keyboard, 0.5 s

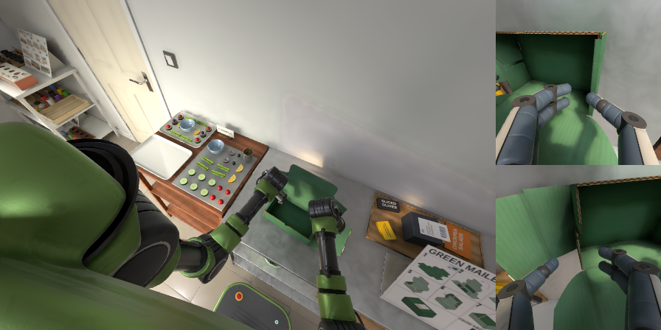R 326 842 317, 9 94 34, -82 -13 56, 59, tips 0 -38 146, 12 38 147, -12 38 147. L 138 846 441, 40 92 0, -71 30 64, 22, tips 0 20 144, 12 -19 145, -12 -20 146. Base. Head 29 53. Camera 1813, 0 80 60, 100 0 0

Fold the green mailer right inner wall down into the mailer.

R> d90 f1 s72 i3 q3 j14 L> d39 f69 s20 k5 j4 z7 thumb 0 1 0 index 0 -1 0 middle 0 -1 1
